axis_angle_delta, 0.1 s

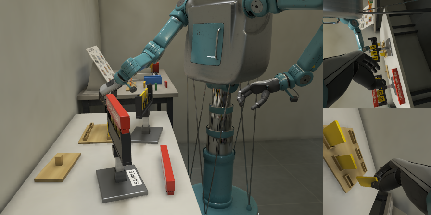R 532 -215 886, -24 -48 -84, 91 -42 -2, 1, tips 15 39 124, 20 56 125, 4 55 126. L 237 342 943, 82 4 -58, -17 97 -17, 33, tips 15 -23 124, 21 -71 125, 4 -71 125. Base. Camera 1103 992 1216, -57 -78 -26, -81 59 -1

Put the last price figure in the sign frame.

right position: 0.9 -1.0 3.4; rotation: -0.04 0.23 0.97 17.5; gripper: 0.0; thumb: 0.1 1.3 -0.4; index: 0.0 -0.7 -0.2; middle: 0.0 -0.4 -0.2
left position: 0.0 0.0 0.0; gripper: 3.4; thumb: 0.0 0.0 0.0; index: 0.0 0.0 0.0; middle: 0.0 0.0 0.0
base: 0.0 0.0 0.0
